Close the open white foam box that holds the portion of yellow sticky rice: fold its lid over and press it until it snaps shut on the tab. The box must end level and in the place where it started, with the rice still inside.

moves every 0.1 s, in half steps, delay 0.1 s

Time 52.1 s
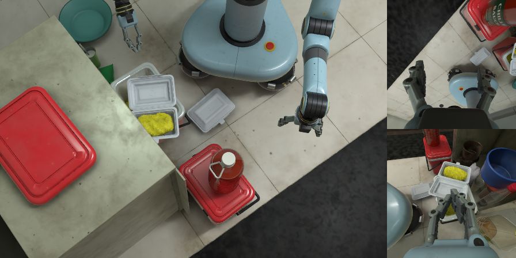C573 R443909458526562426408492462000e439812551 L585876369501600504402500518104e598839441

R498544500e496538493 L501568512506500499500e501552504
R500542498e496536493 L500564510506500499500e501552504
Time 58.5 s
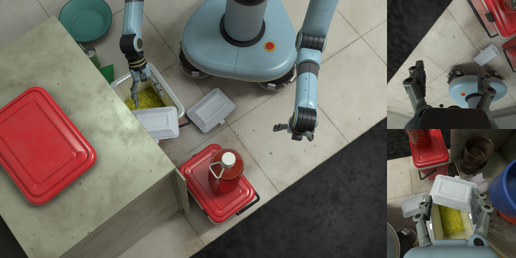C573 R455918413523573436408496462089e449856524 L585904374502599513402500518104e598864443

R508476537
R503492516
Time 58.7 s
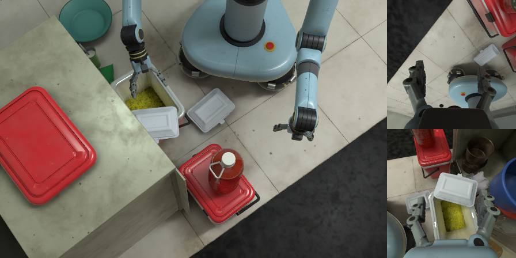C573 R456915419524573436408496461104e445850530 L585904374502599513402500518104e598864443

hold
hold
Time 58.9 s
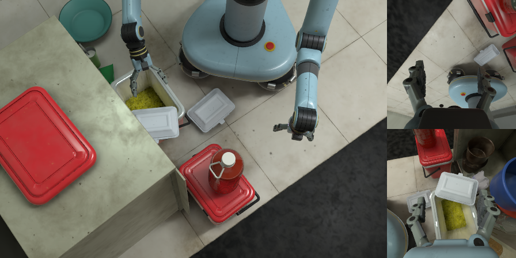C573 R457914420524573436408496461104e443849532 L585904374502599513402500518104e598864443

hold
hold
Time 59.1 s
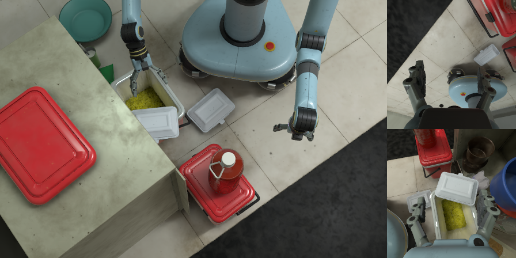C573 R457914420524573436408496461104e443849532 L585904374502599513402500518104e598864443

hold
hold
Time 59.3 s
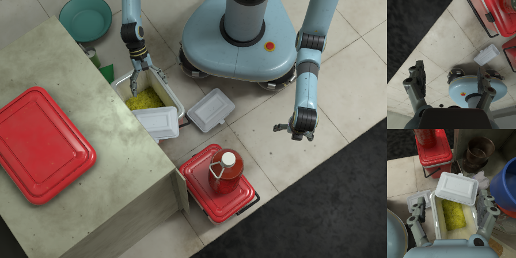C573 R457914420524573436408496461104e443849532 L585904374502599513402500518104e598864443

hold
hold
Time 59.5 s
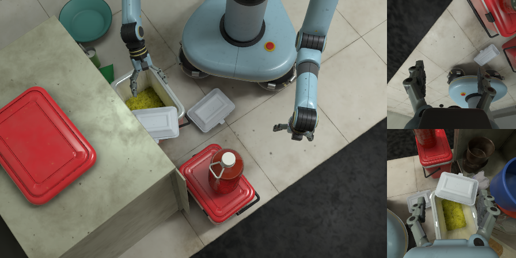C573 R457914420524573436408496461104e443849532 L585904374502599513402500518104e598864443

hold
hold
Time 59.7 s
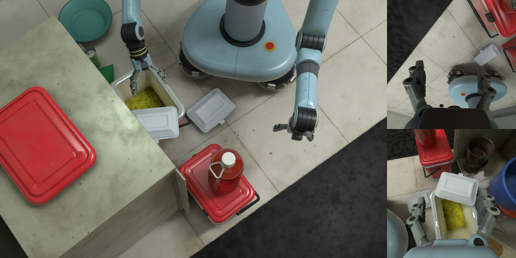C573 R457914420524573436408496461104e443849532 L585904374502599513402500518104e598864443

done
